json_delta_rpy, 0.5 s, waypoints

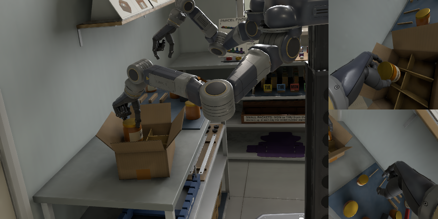R 498 -250 313, 0 0 -100, 99 15 0, 22, tips 15 21 124, 15 73 125, 6 44 74, -10 40 66, -22 39 59. L 594 145 164, 0 0 -100, -74 68 0, 36, tips 16 -15 125, 17 -87 126, 6 -45 62, -10 -43 56, -22 -42 51. Base. Camera 297 1455 668, 12 -94 -33, -99 -9 -11

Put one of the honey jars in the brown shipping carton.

{"right": {"position": {"x": -0.2, "y": 0.1, "z": 0.1}, "rotation": {"roll": 0.0, "pitch": 0.0, "yaw": -0.1}, "thumb": {"thumb_x": 0.1, "thumb_y": -0.1, "thumb_z": 0.0}, "index": {"index_x": -0.6, "index_y": 0.5, "index_z": -0.1}, "middle": {"middle_x": 0.0, "middle_y": 0.0, "middle_z": 0.1}, "ring": {"ring_x": 0.0, "ring_y": 0.0, "ring_z": 0.2}, "little": {"little_x": 0.2, "little_y": 0.0, "little_z": 0.0}}, "left": {"position": {"x": -0.4, "y": 0.1, "z": -6.0}, "rotation": {"roll": -0.1, "pitch": -0.1, "yaw": 0.0}, "grip": 0.22, "thumb": {"thumb_x": 3.2, "thumb_y": -35.3, "thumb_z": -10.1}, "index": {"index_x": 1.6, "index_y": 35.2, "index_z": -6.2}, "middle": {"middle_x": 0.0, "middle_y": 0.0, "middle_z": 0.4}, "ring": {"ring_x": -0.2, "ring_y": -0.2, "ring_z": 0.1}, "little": {"little_x": 0.4, "little_y": 0.0, "little_z": -0.1}}, "base": {"forward": -0.1, "left": -0.2, "turn_left": 0.0}}
